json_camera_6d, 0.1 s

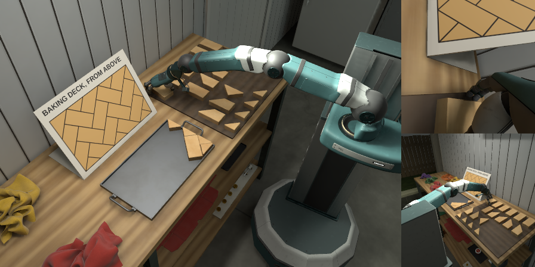R -176 -191 1594, -6 31 95, -100 4 -7, 86, tips 13 -4 124, 21 96 125, 4 98 125. Base. Camera 1114, 3 -65 -76
{"arm": {"position": [-0.176, -0.191, 1.594], "rotation": [0.057, 0.951, -0.305, -0.997, 0.036, -0.074], "gripper": 0.086, "thumb": [0.013, -0.004, 0.124], "index": [0.021, 0.096, 0.125], "middle": [0.004, 0.098, 0.125]}, "base": [0.000, 0.000, 0.000]}

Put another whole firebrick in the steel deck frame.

{"arm": {"position": [-0.181, -0.190, 1.591], "rotation": [-0.115, 0.880, -0.461, -0.993, -0.109, 0.041], "gripper": 0.085, "thumb": [0.016, -0.003, 0.124], "index": [0.021, 0.097, 0.125], "middle": [0.004, 0.097, 0.126]}, "base": [0.000, 0.000, 0.001]}
